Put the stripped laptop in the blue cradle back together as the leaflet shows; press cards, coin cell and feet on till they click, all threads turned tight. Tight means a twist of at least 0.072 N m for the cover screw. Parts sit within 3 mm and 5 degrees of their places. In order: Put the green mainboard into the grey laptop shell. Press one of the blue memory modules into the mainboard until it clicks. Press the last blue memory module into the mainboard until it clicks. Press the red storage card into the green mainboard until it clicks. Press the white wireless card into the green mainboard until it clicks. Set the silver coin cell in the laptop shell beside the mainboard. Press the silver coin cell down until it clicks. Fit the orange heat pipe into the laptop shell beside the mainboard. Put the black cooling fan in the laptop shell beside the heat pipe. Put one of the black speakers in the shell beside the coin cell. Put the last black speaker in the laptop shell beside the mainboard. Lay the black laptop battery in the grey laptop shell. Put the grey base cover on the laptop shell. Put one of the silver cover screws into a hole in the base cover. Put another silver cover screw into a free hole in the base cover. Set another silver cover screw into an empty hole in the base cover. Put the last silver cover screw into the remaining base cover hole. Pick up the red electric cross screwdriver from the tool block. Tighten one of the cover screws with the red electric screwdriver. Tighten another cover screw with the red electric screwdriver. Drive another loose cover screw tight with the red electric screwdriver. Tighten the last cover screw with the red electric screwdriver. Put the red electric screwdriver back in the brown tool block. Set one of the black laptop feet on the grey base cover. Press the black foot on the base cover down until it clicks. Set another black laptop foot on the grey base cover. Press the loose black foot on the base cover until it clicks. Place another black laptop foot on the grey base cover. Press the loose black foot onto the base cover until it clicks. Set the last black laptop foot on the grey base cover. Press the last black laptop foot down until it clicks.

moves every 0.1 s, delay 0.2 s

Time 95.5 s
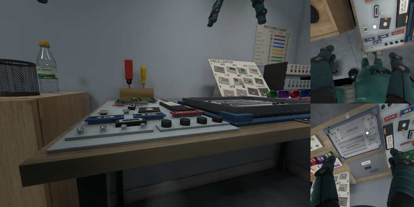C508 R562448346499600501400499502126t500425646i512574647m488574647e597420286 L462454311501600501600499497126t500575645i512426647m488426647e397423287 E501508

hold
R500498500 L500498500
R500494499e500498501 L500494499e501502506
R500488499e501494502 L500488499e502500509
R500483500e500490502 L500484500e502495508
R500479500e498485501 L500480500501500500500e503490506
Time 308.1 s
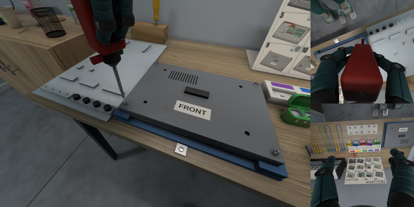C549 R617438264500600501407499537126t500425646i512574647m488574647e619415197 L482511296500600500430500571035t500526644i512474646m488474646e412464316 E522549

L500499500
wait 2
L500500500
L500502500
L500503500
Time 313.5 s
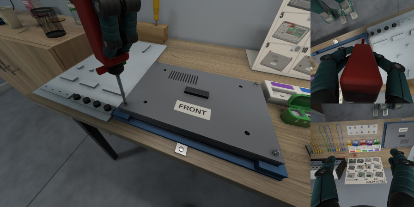C549 R617438264500600501407499537126t500425646i512574647m488574647e619415197 L482515296500600500429500571035t500526644i512474646m488474646e411466316 E522549

L500503500
hold
hold
hold
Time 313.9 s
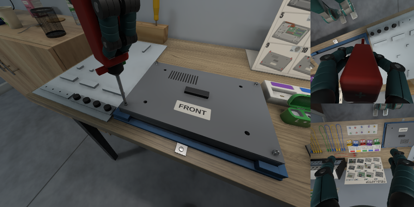C549 R617438264500600501407499537126t500425646i512574647m488574647e619415197 L482515296500600500429500570035t500526644i512474646m488474646e411466316 E522549

hold
hold
hold
hold
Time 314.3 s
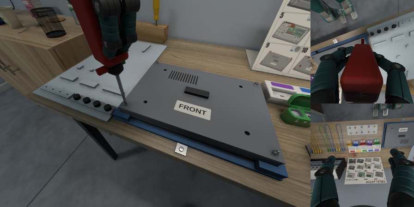C549 R617438264500600501407499537126t500425646i512574647m488574647e619415197 L482515296501600500428501569035t500526644i512474646m488475646e411466316 E522549

hold
hold
hold
L500502499499499500500
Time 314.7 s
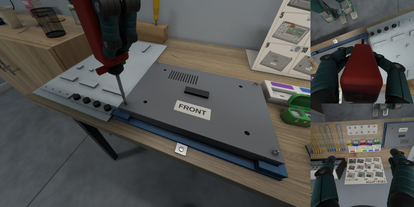C549 R617438264500600501407499537126t500425646i512574647m488574647e619415197 L482515296500600500428500570035t500526644i512474646m488475646e411466316 E522549

L500501499499498500500
hold
L500501500500499499500
L500499500t500456476
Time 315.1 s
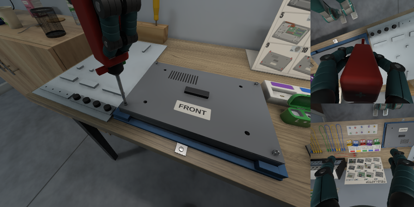C549 R617438264500600501407499537126t500425646i512574647m488574647e619415197 L482515296500600499427501568035t500526644i512475646m488474646e411466316 E522549

L500498500
L500496500
L501495500
L501495500
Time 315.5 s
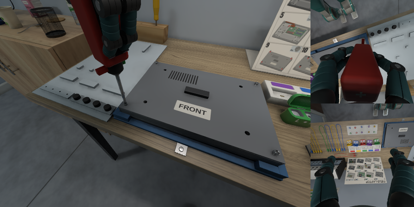C549 R617438264500600501407499537126t500425646i512574647m488574647e619415197 L482515296501600500426501568035t500526644i512475646m488475646e411466316 E522549

hold
hold
hold
hold
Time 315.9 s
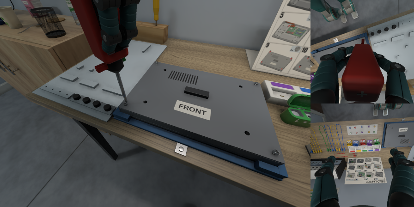C549 R617438264500600501407499537126t500425646i512574647m488574647e619415197 L482514296501600499427501568035t500526644i512475646m488475646e411466316 E522549

L501490499
L506481497
L521479491500501501500
L537483485e548488515
L548490481e560485513
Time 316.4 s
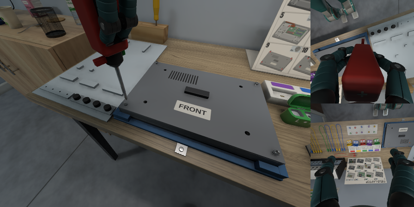C549 R617438264500600501407499537126t500425646i512574647m488574647e619415197 L483510295501600500427501568035t500526645i512475646m488475646e412464317 E522549

L552496479500501500500e564491508
L548499480e559498502
L543499482e550494498
L543499482500501499500e545464494
